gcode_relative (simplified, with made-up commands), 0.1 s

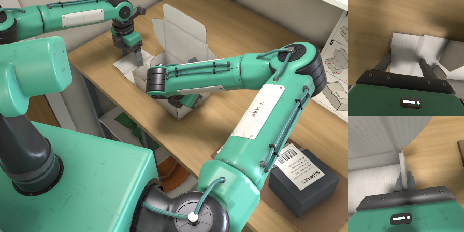R 603 -76 25, 53 -31 -79, -48 -88 2, 9. L 737 206 18, -1 -4 -100, -49 -87 4, 81. Base. Camera -168 -353 909, 59 28 -76, 33 -94 -9

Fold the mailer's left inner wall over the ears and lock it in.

T1 G91 G1 X0.0 Y0.0 Z0.0 A0.0 B0.0 C0.0 S7.8
T2 G91 G1 X-1.3 Y-0.9 Z5.6 A0.0 B0.0 C0.0 S79.6
